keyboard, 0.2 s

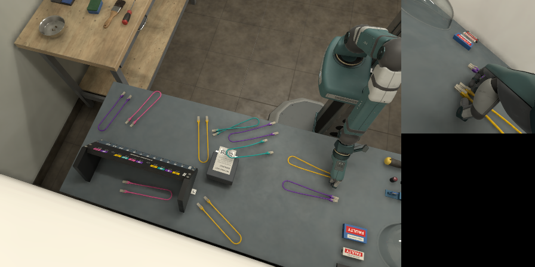R 531 1250 284, 9 99 -4, -32 -1 -95, 21, tips 16 21 106, 17 72 107, 6 43 72. Base. Camera 2090, -5 93 38, 100 5 0

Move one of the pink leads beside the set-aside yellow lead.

> a2 r20 w1
